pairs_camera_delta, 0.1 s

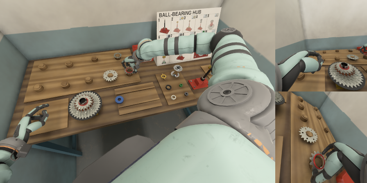R -49 -125 703, -3 60 80, -80 -49 33, 34, tips 13 8 95, 13 71 95, 5 38 53. L -316 100 439, 42 -6 90, 60 77 -23, 0, tips 28 -65 80, 24 -92 101, 4 -34 54. Base. Camera 577, 5 -53 -84

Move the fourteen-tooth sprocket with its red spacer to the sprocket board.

R: position x=-2 y=-2 z=+9 rotation rx=-1.1 ry=+0.8 rz=-0.6 grip=-15 thumb thumb_x=+0 thumb_y=+7 thumb_z=-1 index index_x=+1 index_y=-8 index_z=-1 middle middle_x=+0 middle_y=+0 middle_z=+1 | L: position x=+0 y=+0 z=+0 thumb thumb_x=+0 thumb_y=+0 thumb_z=+0 middle middle_x=+0 middle_y=+0 middle_z=+0 | base forward=+0 left=+0 turn_left=+0.0
